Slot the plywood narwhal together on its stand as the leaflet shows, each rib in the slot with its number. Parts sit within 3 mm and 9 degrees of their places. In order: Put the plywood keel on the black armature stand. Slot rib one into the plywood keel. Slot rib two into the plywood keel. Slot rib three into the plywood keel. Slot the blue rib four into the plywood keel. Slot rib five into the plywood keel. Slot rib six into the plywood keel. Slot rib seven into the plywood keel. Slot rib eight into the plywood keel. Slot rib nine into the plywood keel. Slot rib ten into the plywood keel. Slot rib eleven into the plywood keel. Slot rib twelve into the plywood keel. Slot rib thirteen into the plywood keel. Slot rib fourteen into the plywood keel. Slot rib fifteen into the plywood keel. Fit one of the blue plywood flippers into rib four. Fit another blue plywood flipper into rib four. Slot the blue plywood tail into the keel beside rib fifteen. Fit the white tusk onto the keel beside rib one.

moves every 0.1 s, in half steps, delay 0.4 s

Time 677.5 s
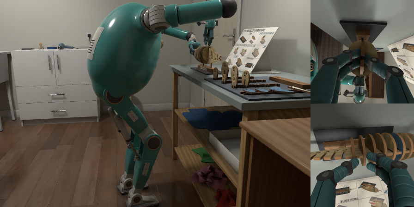C514 R581513671498599516486484598014t500485645i512516647m488516647e585469588 L574529725513547412599499514000t500509645i512492646m488492646e495481776

Rt500493503
Rt500492504
R500504497498504501500
R501490494498512501500t500491504
R501480482498522501500t500491503
R501474464501530502500t500498500
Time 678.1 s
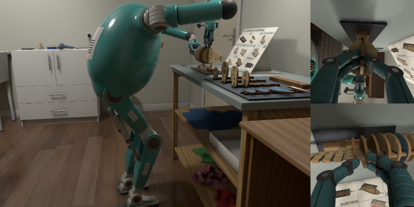C514 R581515671498599516485484598012t500486644i512516647m488516647e585471588 L574529725513547412599499514000t500509645i512492646m488492646e495481776

R500482446500536503500t500503499
R499498431497536502500t500505498
R502508424497536502500e484490427
R502512424498536501500
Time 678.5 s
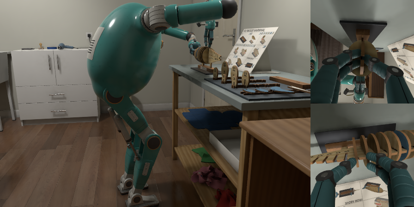C514 R581513669499599515494485599020t500479647i512516647m488516647e585469587 L574529725513546412599500514000t500509645i512492646m488492646e495481776

R501512423498536501500
R502512424498536504500
R502510424498536504500
R501510423497536502500
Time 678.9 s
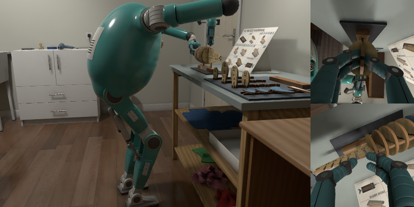C514 R581512655502599514521486597017t500482646i512516647m488516647e582467573 L574529725513547412599499514000t500509645i512492646m488492646e495481776

R501510423497536502500
R502510424497536502500
R502512424498536501500
R502512424498534501500
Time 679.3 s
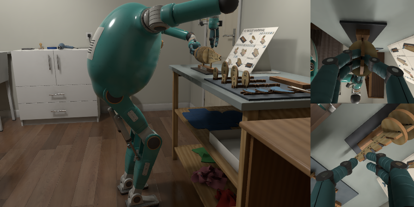C514 R581514639504599512547487587016t500483645i512516647m488516647e576466557 L574529725513547412599499514000t500509645i512492646m488492646e495481776

R502510424497534502500
R503510423497536502500
R502510422497536502500
R501510423498536501500
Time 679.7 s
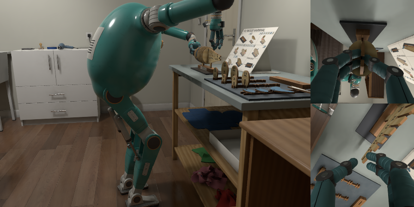C514 R582517620506599509571489569016t500483645i512516647m488516647e564463539 L574529725513547412599499514000t500509645i512492646m488492646e495481776

R502510424498536501500
R502512424497536502500
R502512424497536502500
R501514427498534501500
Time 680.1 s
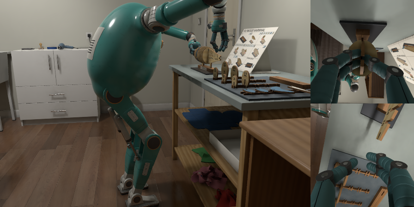C514 R582519603507600506587491548016t500483645i512516647m488516647e550459528 L574529725513547412599499514000t500509645i512492646m488492646e495481776

R502516442498526501500
R501520464
R503516483
R501508494500500500500
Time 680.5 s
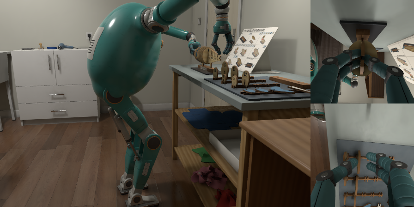C514 R582521588507600503596493526016t500483645i512516647m488516647e539455523 L574529725513547412599499514000t500509645i512492646m488492646e495481776

hold
hold
R501516502
R504530502t500503500i500498500m500497500
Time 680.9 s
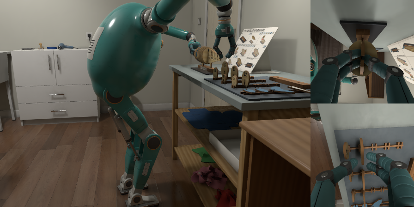C514 R582525580506600501599494515016t500483645i512516647m488516647e533452522 L574529725513547412599499514000t500509645i512492646m488492646e495481776

R503530500t500503499i500497499m500497499
R500522500t500503500i500497500m500497500
R500514500t500504500i500495500m500495500
R500508500
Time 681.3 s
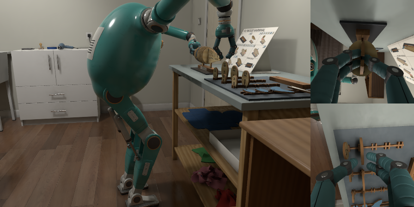C514 R583526580506600501599494515016t500483645i512516647m488516647e533452522 L574529725513547412599499514000t500509645i512492646m488492646e495481776

Rt500504500i500495500m500495500
Rt500504500i500495500m500495500
Rt500500501i500495500m500495500
Rt500504498i500497498m500496498
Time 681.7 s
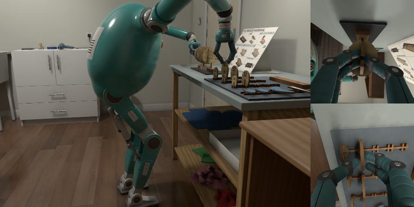C514 R583531580506600501599494515008t500487645i512512647m488512647e535453522 L574529725513547412599499514000t500509645i512492646m488492646e495481776

R500498500t500513493i500491495m500491495
R500484500t500522488i500486492m500486492
R500462500500496500500t500522488i500485492m500485492e492502496
R500438503499482498500i500485493
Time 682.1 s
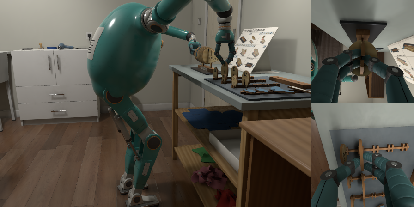C514 R583532580506600501599494515003t500488646i512509647m488509647e535453522 L574529725513547412599499514000t500509645i512492646m488492646e495481776

R499422506499468498500t500520489
R499418508500462500500
R499420513500462500500m500485493
R499432523500462500500
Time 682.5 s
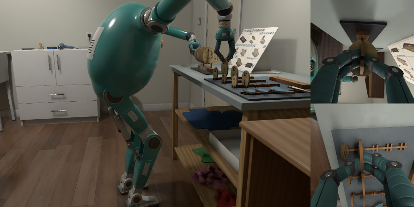C514 R583528580506600501599494516000t500490645i512508646m488507646e534453522 L574529725513547412599499514000t500509645i512492646m488492646e495481776

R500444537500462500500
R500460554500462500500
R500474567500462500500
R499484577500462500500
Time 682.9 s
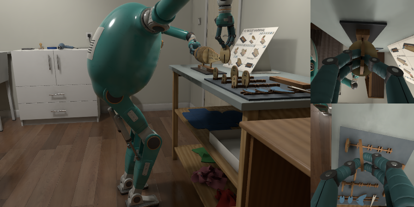C514 R583510582507600503591493541000t500490645i512508646m488507646e532453521 L574529725513547412599499514000t500509645i512492646m488492646e495481776

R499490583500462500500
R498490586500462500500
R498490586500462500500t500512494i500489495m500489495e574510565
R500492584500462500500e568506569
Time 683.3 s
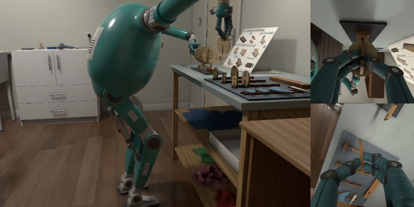C514 R583501595506600505573493568000t500490645i512508646m488507646e547456528 L574529725513547412599499514000t500509645i512492646m488492646e495481776

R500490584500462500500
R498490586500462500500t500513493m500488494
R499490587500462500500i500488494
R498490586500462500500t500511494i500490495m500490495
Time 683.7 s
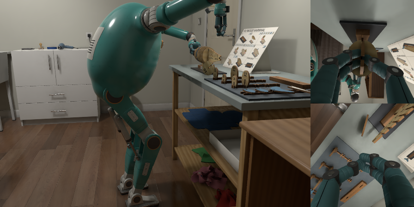C514 R582499611504600506554493584000t500498641i512503644m488502644e560458538 L574529725513547412599499514000t500509645i512492646m488492646e495481776

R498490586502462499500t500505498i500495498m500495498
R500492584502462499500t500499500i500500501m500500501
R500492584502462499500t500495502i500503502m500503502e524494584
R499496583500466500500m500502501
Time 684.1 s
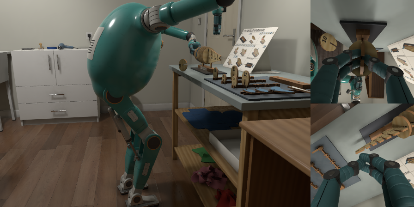C514 R582496632502600506524494597000t500498642i512502644m488502644e576460559 L574529725513547412599499514000t500509645i512492646m488492646e495481776

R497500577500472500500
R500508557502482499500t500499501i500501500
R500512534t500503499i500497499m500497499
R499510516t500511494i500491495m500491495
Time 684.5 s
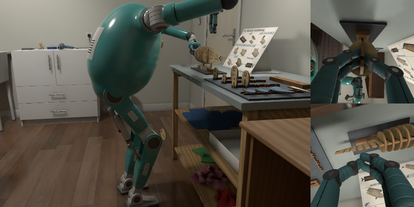C514 R582495648500600507499493600000t500496643i512504646m488504646e581460573 L574529725513547412599499514000t500509645i512492646m488492646e495481776

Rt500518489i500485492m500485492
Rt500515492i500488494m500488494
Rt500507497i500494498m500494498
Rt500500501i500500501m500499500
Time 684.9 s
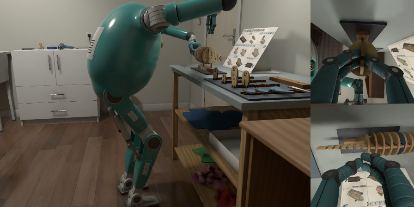C514 R582496661499600507485493599000t500494644i512505646m488505646e583461586 L574529725513547412599499514000t500509645i512492646m488492646e495481776

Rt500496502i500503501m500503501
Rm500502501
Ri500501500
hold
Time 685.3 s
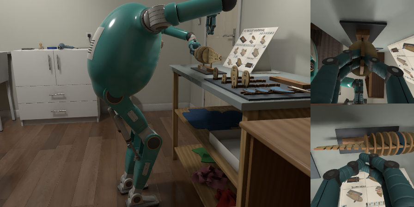C514 R582496662500600507485493599000t500497642i512503645m488502645e583461586 L574529725513547412599499514000t500509645i512492646m488492646e495481776

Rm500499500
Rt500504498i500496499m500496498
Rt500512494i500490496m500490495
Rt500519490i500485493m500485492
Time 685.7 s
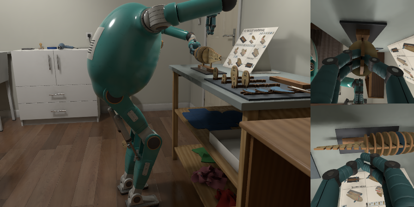C514 R582496662500600507485493599000t500494644i512505646m488505646e583461586 L574529725513547412599499514000t500509645i512492646m488492646e495481776

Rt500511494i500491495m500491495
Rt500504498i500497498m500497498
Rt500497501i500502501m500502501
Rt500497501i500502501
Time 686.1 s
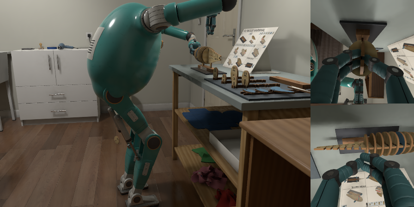C514 R582496662500600507485493599000t500495643i512503645m488503645e583461586 L574529725513547412599499514000t500509645i512492646m488492646e495481776

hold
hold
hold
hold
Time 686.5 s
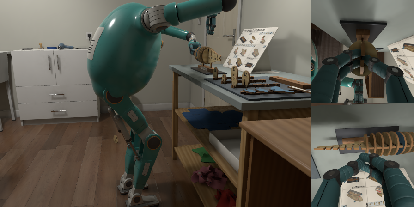C514 R582496662500600507485493599000t500496643i512503645m488503645e583461586 L574529725513547412599499514000t500509645i512492646m488492646e495481776

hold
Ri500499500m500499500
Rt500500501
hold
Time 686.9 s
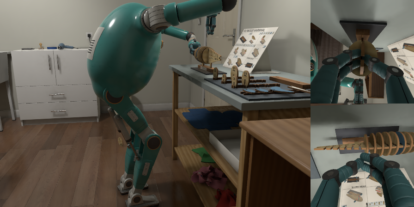C514 R582496662500600507485493599000t500495643i512504646m488504646e583461586 L574529725513547412599499514000t500509645i512492646m488492646e495481776

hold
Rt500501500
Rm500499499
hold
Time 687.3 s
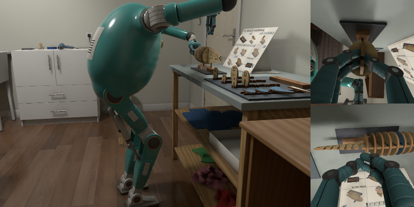C514 R582496662500600507485493599000t500495644i512504646m488504646e583461586 L574529725513547412599499514000t500509645i512492646m488492646e495481776

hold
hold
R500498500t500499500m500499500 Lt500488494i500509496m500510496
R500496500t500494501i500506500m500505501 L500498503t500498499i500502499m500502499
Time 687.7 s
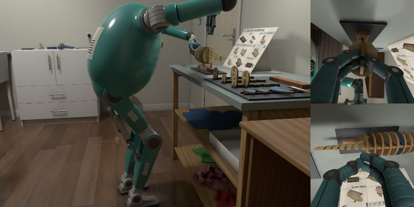C514 R582496662500600507485493599000t500495644i512504646m488504646e583461586 L574529725513547412599499514000t500509645i512492646m488492646e495481776

R500494500t500486501i500513500m500513501 L499492516t500501500i500499500m500499500
R500494500t500484501i500516500m500512500 L494482532t500502500i500498500m500498500
Ri500513501m500513501 L483472552t500503500i500496500m500497500
R498496501m500509500e497488500 L469468562t500499500i500500499m500500499
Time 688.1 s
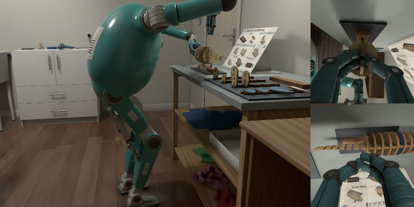C514 R582496662500600507485493599000t500495644i512504646m488504646e583461586 L574529725513547412599499514000t500509645i512492646m488492646e495481776

R500496500e496484498 L442470557t500506500i500493500m500493500
R500494500 L416476541t500515500i500485500m500485500
R500496500i500501500m500501500 L404482531t500523500i500479501m500479501
R500496500 L400484526t500522500i500478500m500478500
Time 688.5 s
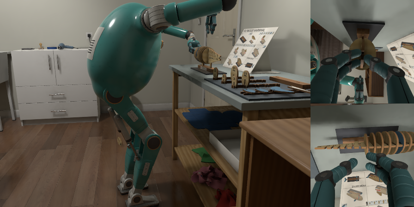C514 R582495662500600507485493599021t500479645i512519646m488517647e583460586 L572525733513547412599499514007t500512645i512489646m488489646e491479778

R500496500 L400484526i500485500
R500496500 L402484525i500491500m500491500
R500496500 L408486523t500503500
R500494500 L419488522
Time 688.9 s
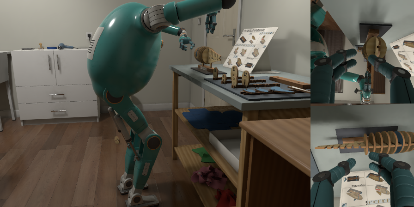C514 R582494662500600507485493599026t500478645i512521647m488521647e583458586 L554520742513546412599499515037t500528646i512474647m488474647e473472782

L442492515
R500496500 L464494509
L485498503
hold
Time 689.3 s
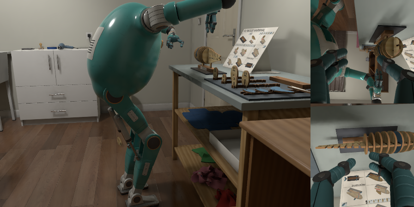C514 R582493662500600507485493599026t500478645i512521647m488521647e583458586 L533517747514546412599499515059t500538645i512463647m488463647e455465781

hold
hold
hold
hold
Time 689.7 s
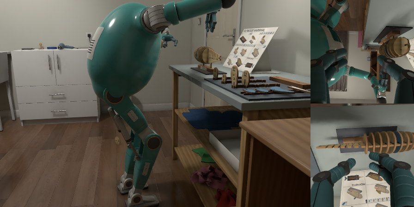C514 R582492662500600507485493599026t500478645i512521647m488521647e583458586 L526515749514546412599499515060t500539645i512462647m488462647e452463780

B500501501
B501504503
R500500500 B502506506
B502508508
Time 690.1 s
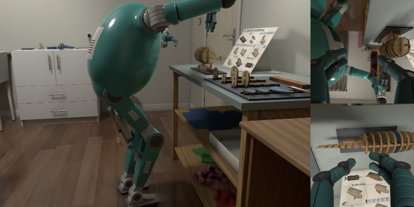C514 R582492662500600507485493599026t500478645i512521647m488521647e583458586 L526516749513546412599499515060t500539645i512462647m488462647e452463781

B502511510
B503513512
B504515514
B504517516
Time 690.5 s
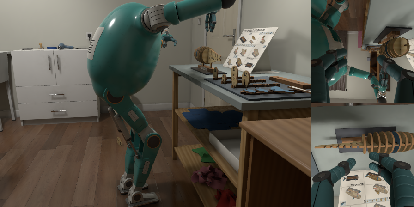C514 R582492664500600507484493598026t500478645i512521647m488521647e583458589 L525515751514546412599499515060t500539645i512462647m488462647e451463782

B504519518
B504521520
B505523522
B506524523
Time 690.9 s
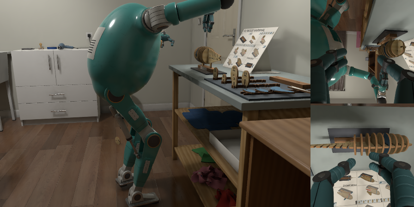C514 R580492674499600507481493598026t500478645i512521647m488521647e584458599 L520515758517546413598499519060t500539645i512462647m488462647e445463787

B506526525
B506528526
B506530528
B507531529
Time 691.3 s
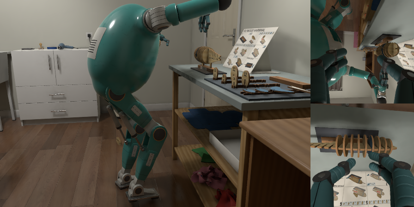C514 R575492692499600507474493596026t500478645i512521647m488521647e585458620 L510515772523546414597499526060t500539645i512462647m488462647e431463796

B507533531
B507534532
B508535533
B508537534
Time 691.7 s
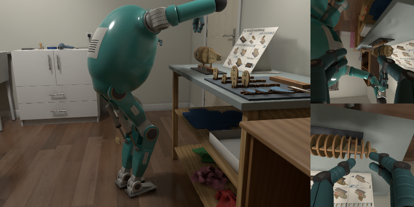C514 R569492713498600507466493594026t500478645i512521647m488521647e584458643 L497516788530546416594499534060t500539645i512462647m488462647e416463806

B508538536
B508538536
B508539537
B508540537
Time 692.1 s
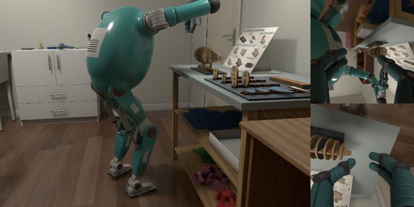C514 R558492738498600507457493590026t500478645i512521647m488521647e580458670 L480516806538546420590499543060t500539645i512462647m488462647e397463816

B508540538
B508540538
B508540538
B509541538
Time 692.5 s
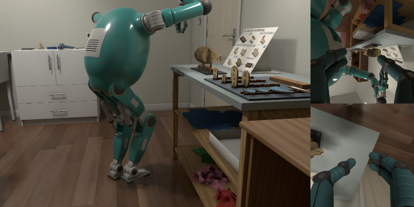C514 R546492762497600507449493586026t500478645i512521647m488521647e575458692 L461516821546546424586499551060t500539645i512462647m488462647e380463822

B509541538
B509541538
B508540538
B508540538
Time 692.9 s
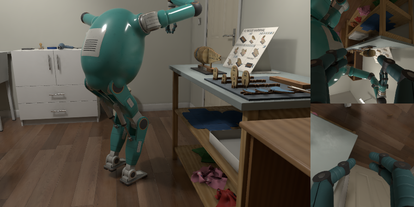C514 R525492791496600506438493578026t500478645i512521647m488521647e562458730 L434516839555546431579499562060t500539645i512462647m488462647e350463830

B508539537
B508538536
L500500500 B508538535
B508537535
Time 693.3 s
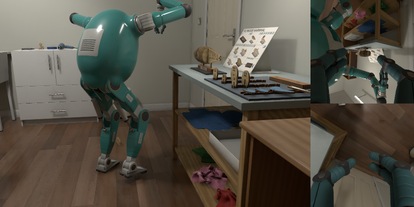C514 R507492812495600506431493572026t500478645i512521647m488521647e551458751 L411516851562546436572499570060t500539645i512462647m488462647e332463833

B508536534
B507535533
B507534532
B507532530
